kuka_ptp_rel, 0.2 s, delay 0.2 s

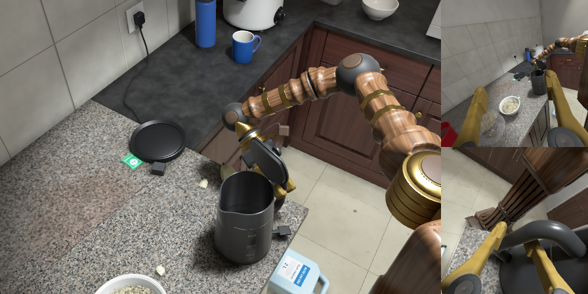R joints 93 101 57 89 -43 -104 20, 166 -475 127, -39 81 -44, 75 55 36, 29. L joints 146 41 33 110 48 -52 65, 430 61 470, -2 -100 -7, -100 2 2, 100. Torso joints 426. Camera 460 76 921, -16 -66 -73, -98 21 2

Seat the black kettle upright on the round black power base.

R: PTP_REL {A1 0.85, A2 3.09, A3 2.91, A4 -0.15, A5 2.86, A6 1.44, A7 5.92}
R: GRIP(23.9)
L: PTP_REL {A1 -0.09, A2 -0.09, A3 0.04, A4 -0.09, A5 0.04, A6 0.00, A7 0.00}
